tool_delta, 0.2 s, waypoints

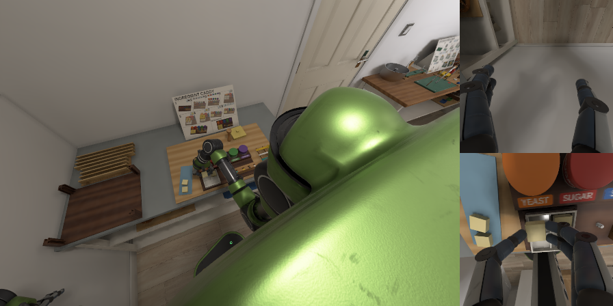R -146 794 407, -1 100 0, 94 1 35, 29, tips 0 -24 145, 12 22 146, -12 22 146. L -639 787 -178, -14 99 2, 25 6 -97, 126, tips 0 75 145, 12 -74 147, -12 -74 147. Base. Head -45 55. Camera 871, 0 82 57, 100 0 0

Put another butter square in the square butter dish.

R497506504499500499486t500503499i500498500m500498499 L500500500500499499500 B500500500
